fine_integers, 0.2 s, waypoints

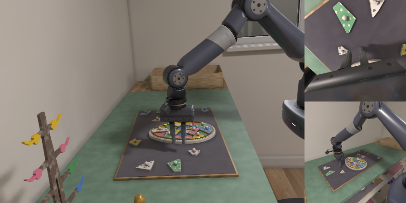R 597 182 63, 0 0 -100, 99 -16 0, 24. Base. Camera 582 1128 484, 10 -95 -28, -99 -8 -8
59681,18219,6308,-23904,-20379,0,2375,0,0,0

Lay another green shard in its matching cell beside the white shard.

60570,24138,6295,-22805,-21602,25,2375,-3,-5,0
